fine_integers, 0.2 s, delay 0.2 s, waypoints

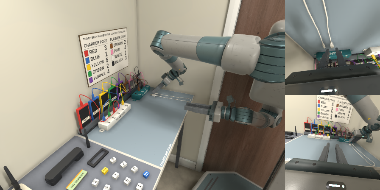R 371 132 113, 96 27 -10, 28 -96 1, 26. L 721 12 44, 59 29 -75, -43 90 0, 27. Base. Camera 7 815 569, 64 -61 -46, -69 -72 -1
37137,13227,11320,-21767,-3143,-19790,2556,72058,1163,4437,-5341,23722,2064,2707,0,0,0

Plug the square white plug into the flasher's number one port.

37129,13247,11326,-21700,-3067,-19766,2556,72040,1139,2137,-5295,23052,2194,2707,-27,-57,-12
